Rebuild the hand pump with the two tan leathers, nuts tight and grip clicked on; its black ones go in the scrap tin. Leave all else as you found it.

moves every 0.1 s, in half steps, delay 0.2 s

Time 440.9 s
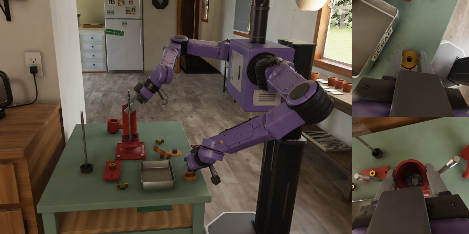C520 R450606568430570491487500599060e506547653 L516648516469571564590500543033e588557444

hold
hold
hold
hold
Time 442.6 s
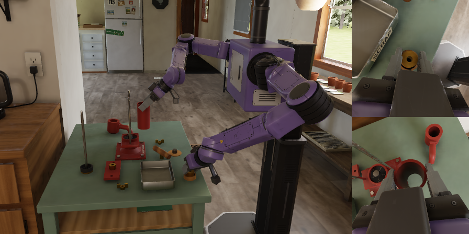C520 R462614602428570502504501600060e516547678 L516647516470571564590500543033e588557443

R489568526500504500500e500534500
R498540512e499520497
Re499510497
hold
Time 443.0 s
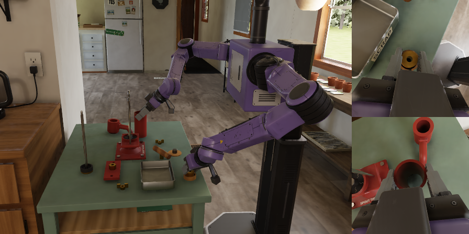C520 R458628610429570505507501600060e517554680 L516648516470571564590500543033e588557443

hold
hold
R503500499500500500516
hold
hold
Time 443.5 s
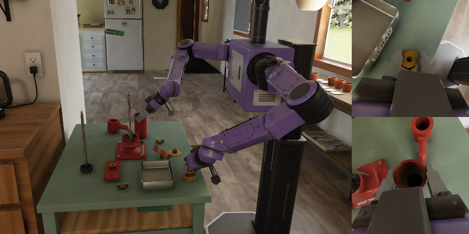C520 R458630610429570505508500600060e517555680 L516648516470571564590500543033e588557444

hold
R508492501
R526474498
R546454495
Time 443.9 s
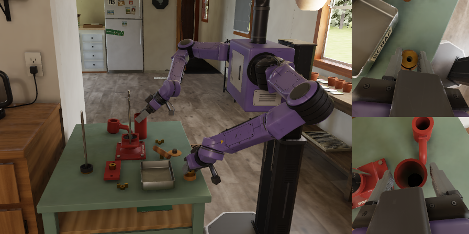C520 R458629610429570505508500600076e517555680 L516648516469571564590500543033e588557443

R565440490
R572448476500496500500
R571468452500492500500e489490483
R569498428501486498500e472506459
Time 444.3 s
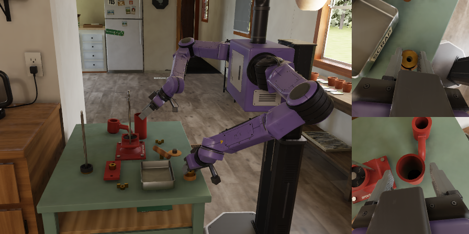C520 R464624609429570505508501600076e518552682 L516648516470571564590500543033e588557443

R568526407503482499500e456522436
R567546396503476499500e454534423
R571556391500472500500e457544420
R573560392500470500500
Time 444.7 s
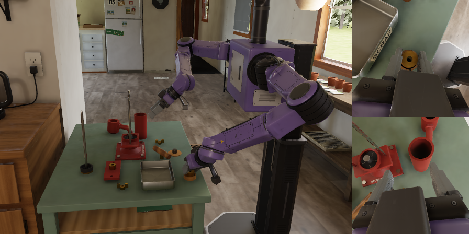C520 R475621600429570501502500600076e515552677 L516648516469571564590500543033e588557444

R576564395498468499500
R575566397500468500500
R574566400498468499500
R568562411500472500462
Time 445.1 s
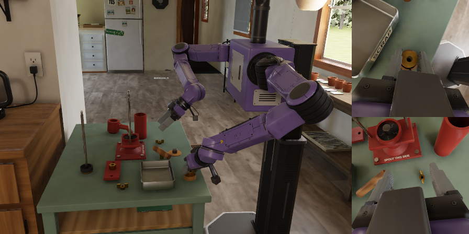C520 R486631583429570490486499599076e509559663 L516648516469571564590500543033e588557443

R556552428498476499500
R540538450500482500500
R524522474e501522479
hold
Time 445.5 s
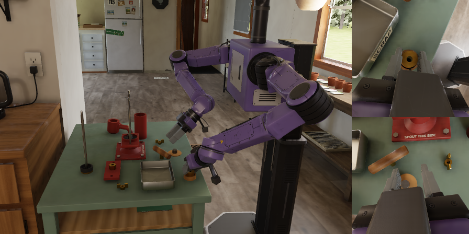C520 R497641568432570479471500596038e506567650 L516648516469571564590500543033e588557443

hold
hold
hold
hold
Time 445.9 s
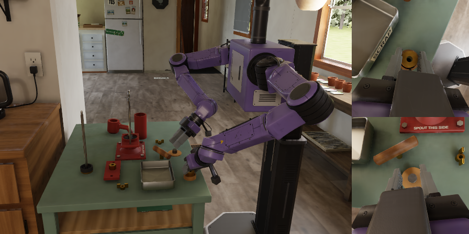C520 R500644565433570476466499594038e507570647 L516648516469571564590500543033e588558443

hold
hold
R498500499
hold
R496500499
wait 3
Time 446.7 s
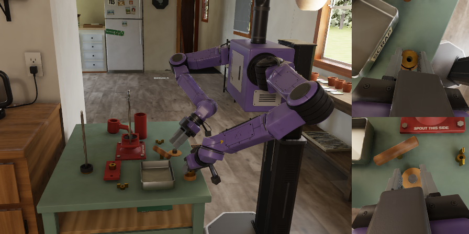C520 R500644565433570476466500594038e507569647 L516648516469571564590500543033e588558443

hold
L500500500500500500517
hold
hold
hold
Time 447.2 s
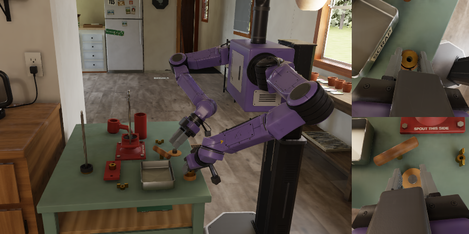C520 R500644565433570476466500594038e507569647 L516647516469571564590500543047e588558443

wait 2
L503490491
L510472476
L501452471500498500500
L479442480500496500500
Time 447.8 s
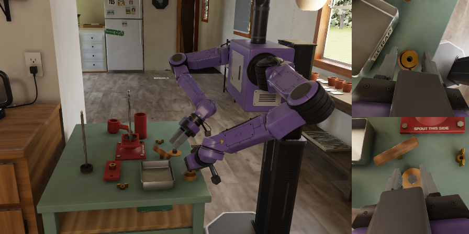C520 R500644565433570476466500594038e507569647 L516647515470571564590500543050e589557444

L447442505500490500500
R499500502 L416448535500486500500
L398456563500480500500
L391462583500474500500
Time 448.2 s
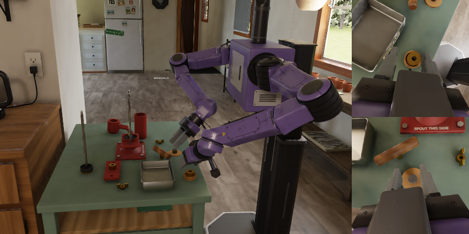C520 R500644565433570476466499594038e507569647 L513638513467571562589500546050e594556444

R500508500 L393466597500468500500
R502522501499500497500 L398466607502464501500
R502534501 L404466613501460503500
R502538501 L410466617501458503500
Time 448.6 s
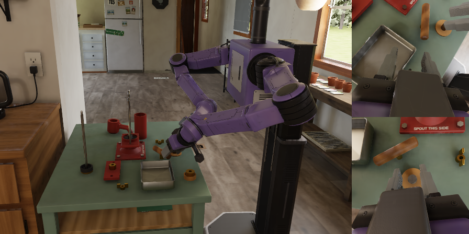C520 R500644565433570476466500594038e507569648 L496633525460572557582500558050e578558444

R501532503 L413464618501454503488e362538559
R502520501500500500500 L415462619501450503500e363546574
R502508501500500500462 L418462616501448503500
L422464613501448503500
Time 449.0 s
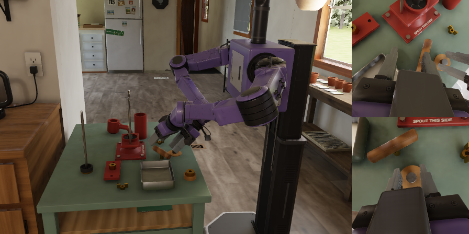C520 R500650565434571476466500594038e507572647 L481628543448572546567500574038e556562449

L423472603501448503500
L427480589501448503500
L433492574499446502500
L438502557499448502500e433532610
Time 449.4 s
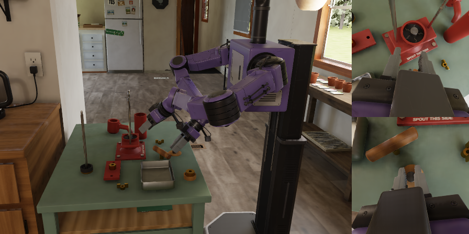C520 R500650565434571476466500594019e507572646 L468623560437571531543500590038e535569464

R500494500 L447512539499448502500
R500480500 L452522522499448502500
R500464500 L456526506500448500500
R500456500 L457530496500450500500
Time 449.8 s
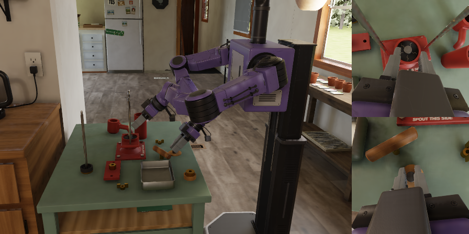C520 R500650565434571476466500594018e507572646 L458623569430571511516500599038e523573481

R500460500 L467526493500460500500
L479518495499474502500
hold
hold
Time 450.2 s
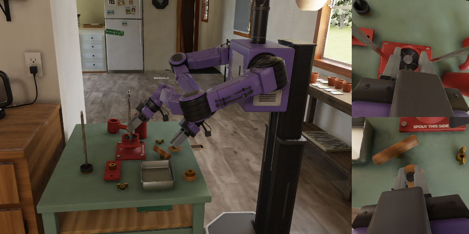C520 R500644565434571476466500594018e507569648 L451627569430571493490500600038e518577493

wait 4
L500500500
L498502499
hold
hold
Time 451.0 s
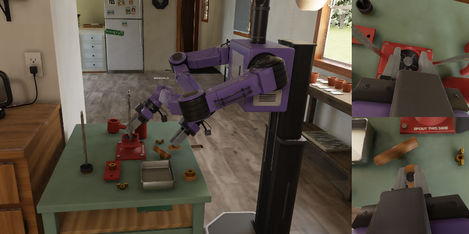C520 R500643565434571476466500594018e506568648 L451628568430570491487500599038e518577495

hold
hold
L502512501501500498500e503512503
L502526501
L502538501
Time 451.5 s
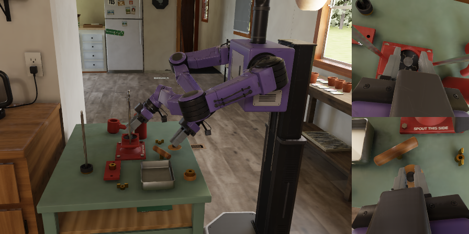C520 R500643565434571476466500594018e506568648 L450628568430570491487500599038e518577496

L500536500
L500526500
hold
L500506500
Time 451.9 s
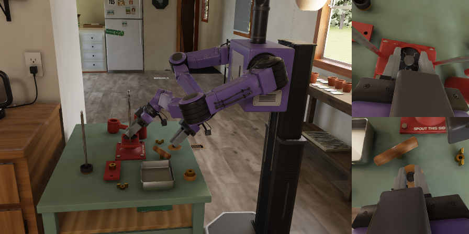C520 R500643565434571476466500594018e506568648 L451634568430571491487500599038e519580496

hold
hold
L500500500500500500462
hold
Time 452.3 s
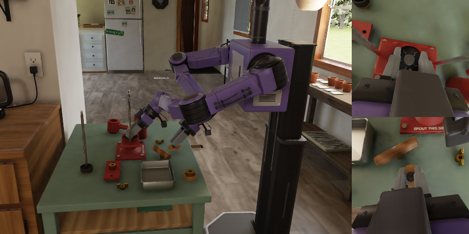C520 R500643565434571476466500594018e506568648 L451635569430571491487500599038e519580497

hold
hold
L500496500
L500484500
L500470500
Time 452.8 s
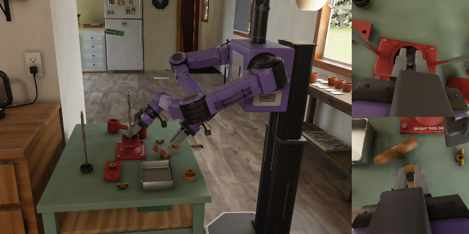C520 R500643565434571476466500594018e506568648 L451635569430571491487500599018e519580497

L500460500
L500456500
L500466500e499492497
hold
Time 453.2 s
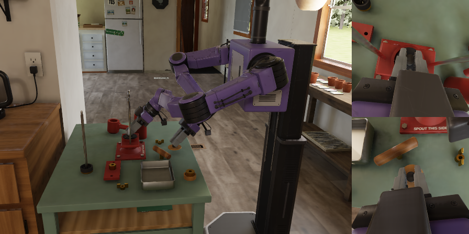C520 R500643565434571476466500594018e506568648 L450632569430571491487500599018e518579496

hold
hold
hold
L516478503500510500500
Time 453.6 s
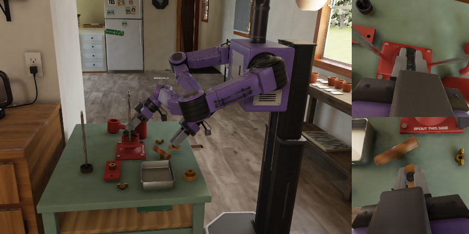C520 R500643565434571476466500594018e506568648 L450627568430571491487500599018e518578496

L530454504500520500500
L548432502500534500500
L561424495500542500500e519466426
L568432479500546500500e533468408
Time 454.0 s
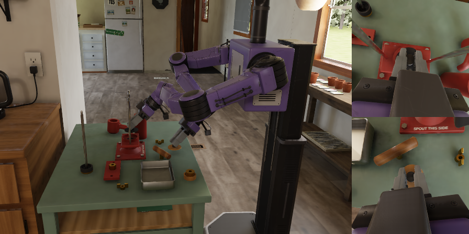C520 R500643565434571476466500594018e506568648 L453623569430571495493500600018e518576493

L571448459500548500500e552472391
L568476430500548500500e577474374
L564500406500546500500e600476367
L554524390500544500500e620480370
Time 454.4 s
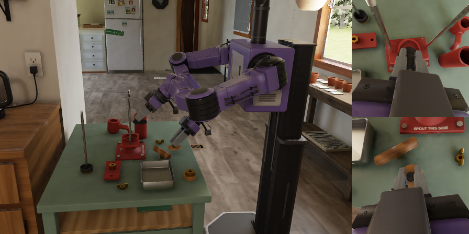C520 R500643565434571476466500594018e506568648 L463613565431571513518500598018e523571480

L547540381500540500500
L539550380500538500500
L535556379500536500500
L532562382500534500500
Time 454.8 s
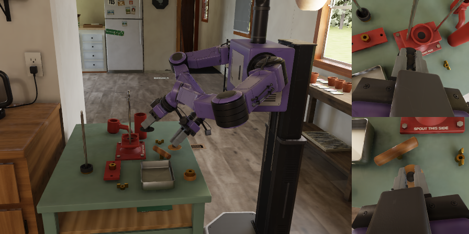C520 R500643565434571476466500594018e506568648 L472617548436571529541500591018e540568459

L528572387500532500500
L520584403499528502500
L513594424499522502500
L506598451499516502500
